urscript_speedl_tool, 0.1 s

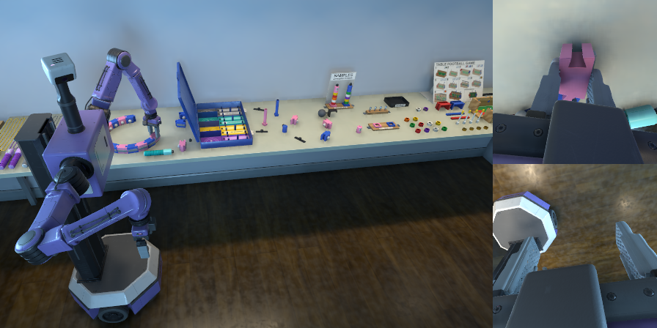R -329 984 747, 0 100 0, 13 0 -99, 94. L -530 1180 1708, 0 100 0, 93 0 -36, 34. Base. Camera 1234, 2 63 77, 100 -3 0

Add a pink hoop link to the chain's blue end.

speedl(in_tool([0.000, 0.000, 0.000, 0.00, 0.00, 0.00]), a=5) # right
rq_move(0) # right
speedl(in_tool([-0.001, -0.002, 0.010, 0.00, 0.00, 0.00]), a=5) # left
rq_move(255) # left
set_base([0.000, 0.000, 0.00])
